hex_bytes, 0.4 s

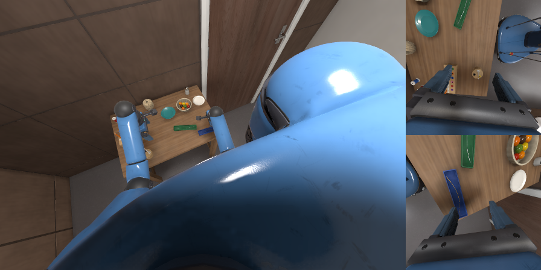R 48 820 483, -9 93 35, -32 -36 88, 71. L -304 679 334, 4 100 8, 31 6 -95, 94. Camera 1734, 0 91 41, 100 0 0

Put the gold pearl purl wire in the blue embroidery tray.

7F68A376A5DE7B97F50048007FF800800800800000
